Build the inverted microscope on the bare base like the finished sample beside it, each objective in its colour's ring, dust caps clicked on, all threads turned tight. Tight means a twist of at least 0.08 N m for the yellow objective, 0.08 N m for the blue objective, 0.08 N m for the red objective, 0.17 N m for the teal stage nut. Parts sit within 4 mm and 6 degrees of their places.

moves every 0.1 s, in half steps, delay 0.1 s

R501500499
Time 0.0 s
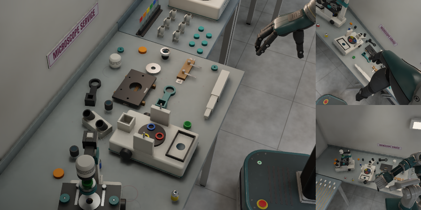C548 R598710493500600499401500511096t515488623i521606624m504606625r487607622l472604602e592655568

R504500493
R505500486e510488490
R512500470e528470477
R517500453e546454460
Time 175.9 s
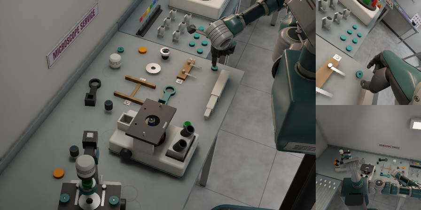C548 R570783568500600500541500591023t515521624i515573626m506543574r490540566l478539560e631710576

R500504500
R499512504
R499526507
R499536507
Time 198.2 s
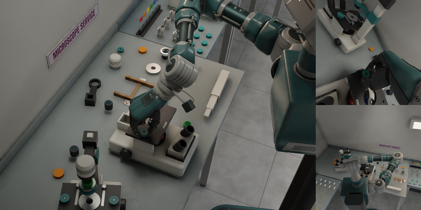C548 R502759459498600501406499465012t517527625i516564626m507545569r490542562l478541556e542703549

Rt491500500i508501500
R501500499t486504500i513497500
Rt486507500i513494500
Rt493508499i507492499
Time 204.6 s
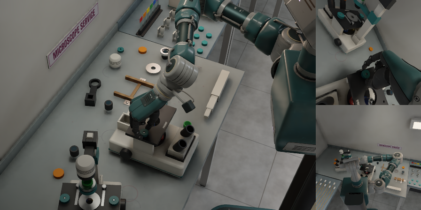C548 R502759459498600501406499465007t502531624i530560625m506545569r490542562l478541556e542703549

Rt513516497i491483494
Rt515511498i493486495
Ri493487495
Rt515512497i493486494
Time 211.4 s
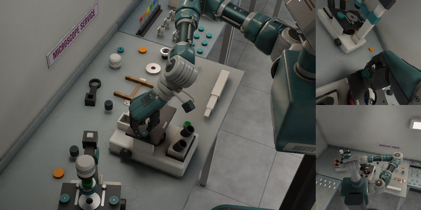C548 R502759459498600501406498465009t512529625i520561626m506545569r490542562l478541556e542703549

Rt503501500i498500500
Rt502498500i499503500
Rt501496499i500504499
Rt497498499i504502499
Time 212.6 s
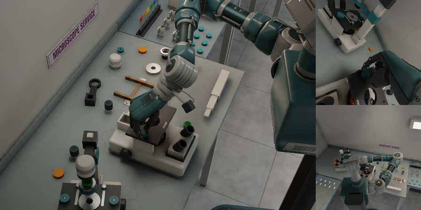C548 R502759459498600501406499465001t503535624i529557625m506545569r490542562l478541556e542703549

hold
Rt513514496i494486494
Rt513515495i494485493
Rt513517494i494484493
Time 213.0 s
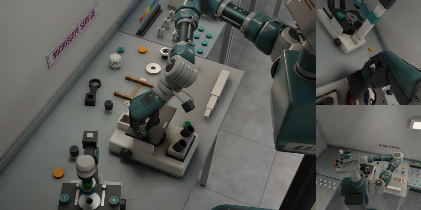C548 R502759459498600501406498465005t508531625i526559626m506545569r490542562l478541556e542703549

Rt512518493
Rt511519493i496482493
Ri497482493
Rt504500499i495501499
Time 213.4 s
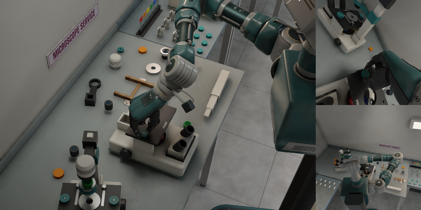C548 R502759459498600501406498465009t514529625i520561626m506545569r490542562l478541556e542703549

Rt502498499i497503499
Rt502496500i499504500
Rt499497500i501503500
Rt493499500i507501500
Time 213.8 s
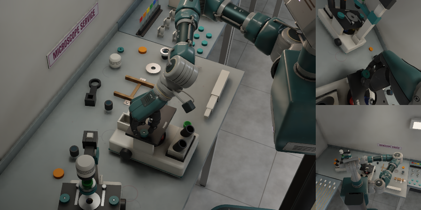C548 R503759459498600501406499465013t518527624i515564625m507545569r490542562l478541556e542703549

Rt487503500i513498500
Rt486506500i514494500
Rt491508500i508493500
Rt501511499i500490498
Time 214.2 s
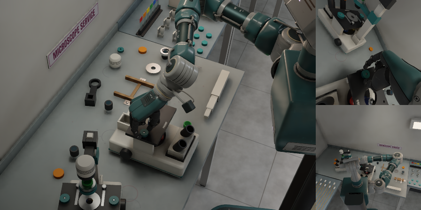C548 R502759459498600501406499465011t505528624i528563626m506545569r490542562l478541556e542703549

Rt510515498i493485496
Rt513516497i491483494
Rt514511498i492487495
hold
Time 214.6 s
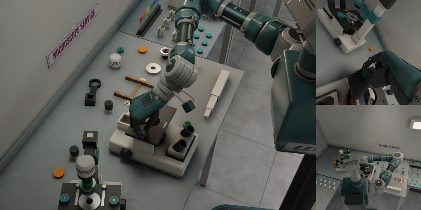C548 R502759459498600501406499465001t504534624i529556625m506545569r490542562l478541556e542703549

Rt515512497i493487494
Rt514514495i493486493
Rt514516495
Rt513517494i494484493
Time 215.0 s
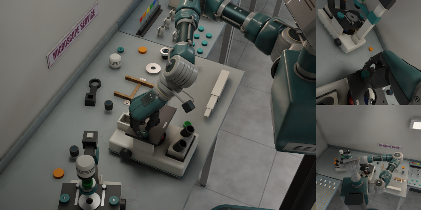C548 R502759459498600501406498465006t508531625i525559626m506545569r490542562l478541556e542703549

Rt512519493
hold
hold
Rt503500500i497501500
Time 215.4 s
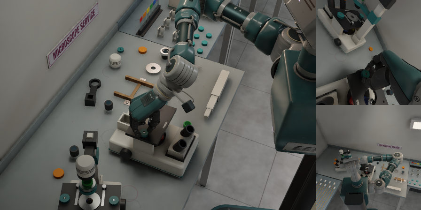C548 R502759459498600501406499465009t515529625i518561626m506545569r490542562l478541556e542703549

Rt502497500i497504500
Rt501496499i498504499
Rt496498499i504502499
Rt489501500i510500500
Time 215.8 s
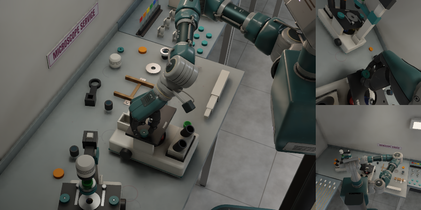C548 R503759459498600501406499465014t518526624i515565626m507545569r490542562l478541556e542703549

R501500499t485505500i514496500
Rt488507500i512494500
Rt497509499i504491499
Rt507513499i495487497
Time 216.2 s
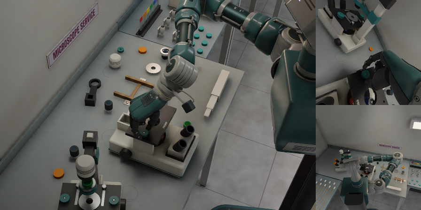C548 R502759459498600501406499465009t503529624i530562625m506545569r490542562l478541556e542703549

Rt513516497i491483494
Rt515512498i492486495
hold
Rt514512497
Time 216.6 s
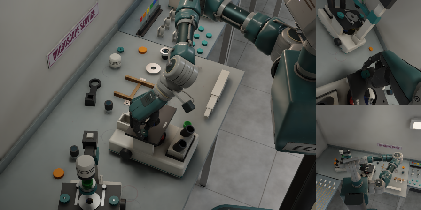C548 R502759459498600501406499465002t505534624i529557625m506545569r490542562l478541556e542703549

Rt514513496i493485494
Rt514515495i492485493
Rt514516494
hold
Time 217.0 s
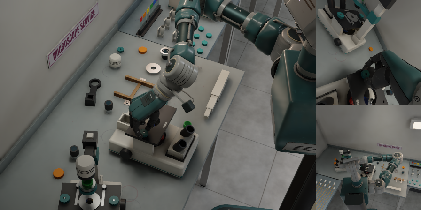C548 R502759459498600501406498465006t508531625i525559626m506545569r490542562l478541556e542703549

Rt512520493i497482493
hold
Rt505501499i496500499
Rt502498499i498503499
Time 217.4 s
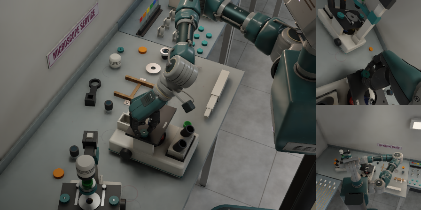C548 R502759459498600501406498465010t515528625i517562626m507545569r490542562l478541556e542703549

Rt502497499i499504499
Rt499498500i503503500
Rt492500500i508500500
Rt486504500i513496500
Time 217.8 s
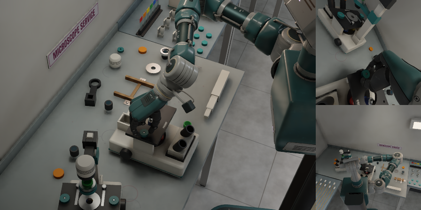C548 R502759459498600501406499465015t517525624i516566625m507545569r490542562l478541556e542703549

Rt486507500i513493500
Rt493508500i507493500
Rt503511499i498489498
Rt511515497i492484495
